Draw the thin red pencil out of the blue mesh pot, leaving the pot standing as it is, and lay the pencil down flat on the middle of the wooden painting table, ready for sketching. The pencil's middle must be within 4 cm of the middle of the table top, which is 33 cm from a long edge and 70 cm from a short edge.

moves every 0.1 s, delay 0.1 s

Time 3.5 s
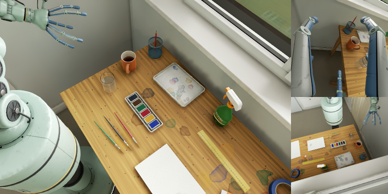C560 R421686453580555525499542409182t500400692i595469692m559581692r441581692l405469692e361601402

hold
R504500503502501501500t500506500i494502500m497495500r503495500l506502500
R511499507504503503500t500512500i489504500m493491500r507491500l511504500
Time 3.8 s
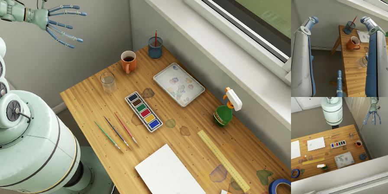C560 R421686453580555525499542409182t500400692i595469692m559581692r441581692l405469692e361601402

R518499511507505504500t500511500i489503500m493491500r507491500l511503500
R524499515510506506500t500508500i490503500m494491500r506491500l510503500
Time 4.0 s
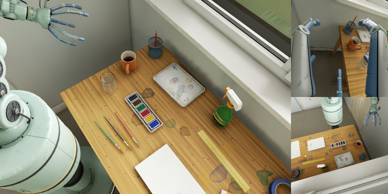C560 R426685456579556524494547412165t500411692i584473692m552572692r448572692l416473692e365601404

R529499517512507507500t500506500i490503500m494491500r506491500l510503500
R534498517513508508500t500505500i490503500m494491500r506491500l510503500
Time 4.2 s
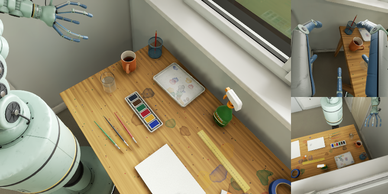C560 R430685459578557525488552416157t500414692i580474692m549568692r450568692l420474692e367600405

R536498516514509508500t500506500i490503500m494491500r506491500l510503500
R537498515514509508500t500507500i490503500m494491500r506491500l510503500
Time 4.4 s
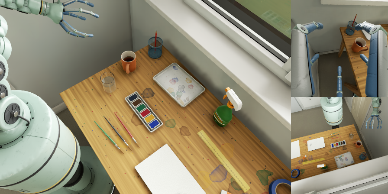C560 R437685462577559525480559422145t500418692i573476692m545562692r455562692l427476692e374599407

R538499514514509509500t500508500i490503500m494491500r507491500l510503500
R539498512513509509500t500509500i489503500m493491500r507491500l511503500
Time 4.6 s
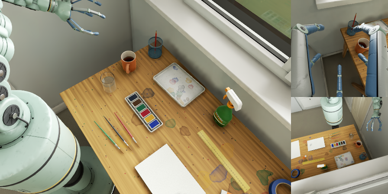C560 R445685466575561526470565430132t500423692i567478692m541556692r459556692l433478692e381598410

R539498511513510509500t500509500i489503500m493491500r507491500l511503500
R540498510513510508500t500509500i489504500m493491500r507491500l511504500
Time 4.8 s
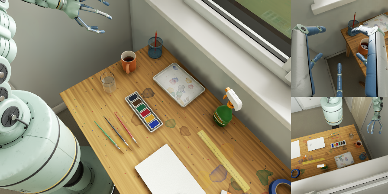C560 R453685468573564526461569439118t500429692i560481692m537551692r463551692l440480692e389597411

R541498507513510508500t500509500i489504500m493491500r507491500l511504500
R541499505513510509500t500509500i489504500m493490500r507490500l511504500
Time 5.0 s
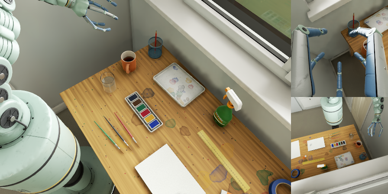C560 R464684470571566526450572452101t500437692i551483692m531543692r469543692l449483692e401596413

R541499504513510509500t500510500i489504500m493490500r507490500l511504500
R542499502512511509500t500509500i488504500m493490500r507490500l512504500
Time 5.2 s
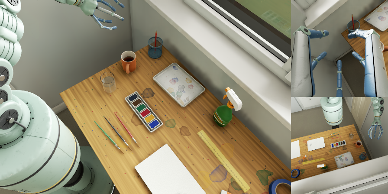C560 R473684471568568527442573464087t500443692i544486692m527537692r473537692l456486692e410595413

R542499499512511509500t500512500i488504500m493490500r507490500l512504500
R542500497512511508500t500512500i495502500m497495500r503495500l505502500
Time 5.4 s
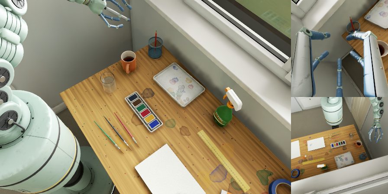C560 R480684471566570527436572472076t500448692i538488692m524532692r477532692l462487692e414595413

R543501495512511508500t500512500i496501500m497497500r502497500l504501500
R543501493511512509500t500512500
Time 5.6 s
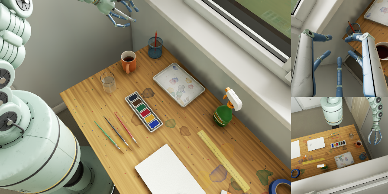C560 R491684470564572527429569487063t500458692i534489692m521529692r479529692l466489692e426594411

R543502491511512509500t500509498i484505496m491487496r509487496l516505496
R542503489511512508500t500502500i499500500m500499500r501499500l501500500
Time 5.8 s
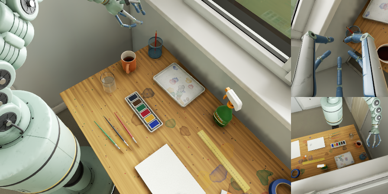C560 R498685469562574527424565496057t500464692i532489692m520527692r480528692l467489692e430594411

R540504488510511508500t500501500
R538504488509511507500
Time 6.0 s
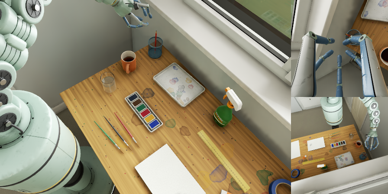C560 R507686466560575527421560508049t500465691i527491691m517523691r483523691l473491691e438594409

R531507490508509506500t500501500
R522511492506507504500
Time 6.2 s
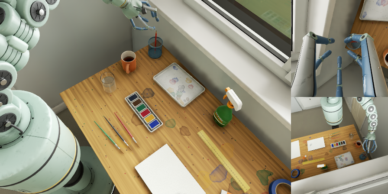C560 R514687464558577527419555518054t500466691i532490692m519527692r481527692l468490692e445595407

R513509494504504502500
R505505497
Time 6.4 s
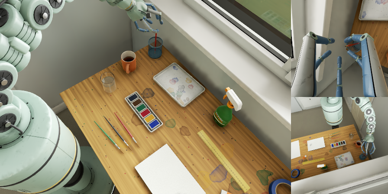C560 R518690462557577527418552524054t500466691i532490692m520527692r481527692l468490692e450597406

hold
hold
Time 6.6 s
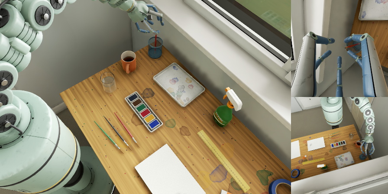C560 R519690462557577528418552525054t500466691i532490692m520527692r481527692l468490692e451598405

R500502500i499500500m499499500r501499500l501500500
R500508500501502501500t500501499i498501499m498498499r502498499l502501499
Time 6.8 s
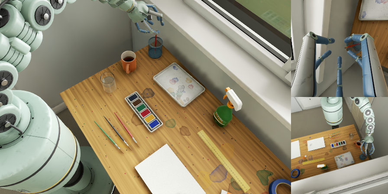C560 R519690462557577528418552525054t500466691i532490692m520527692r481527692l468490692e451598405

R500515500502504502500t500508498i489504497m493491497r507491497l511504497
R500520500503503501500t500502500i498501500m499498500r501499500l502501500
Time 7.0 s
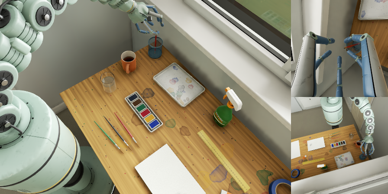C560 R519692462557577527418551527051t500467691i530490691m518525691r482525691l470490691e451599405

R500520500502502500500t500503500i495502499m497496499r503496499l505502499
R500518501t500498501i504499501m503503501r497504501l496499501
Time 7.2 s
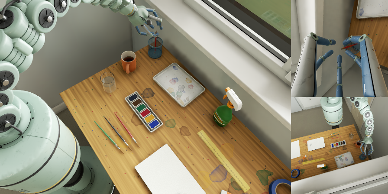C560 R519697462557577527419550530043t500470691i526492691m516522690r484522690l474491691e452602406

R499516502r498502501
R500515501t500499501i503499501m502503501l497499501
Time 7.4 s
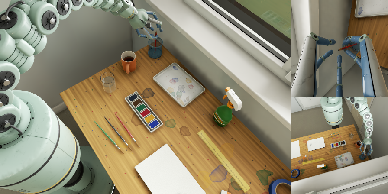C560 R519702462557577527419550531046t500470691i528491691m517523691r483524691l472491691e452607407

R500514501
R500513501
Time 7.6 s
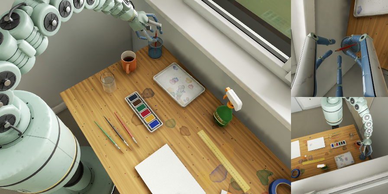C560 R519704462557577527419549531048t500470691i528491691m517524691r482524691l471491691e452608407

R500510501501500500500
R500505501
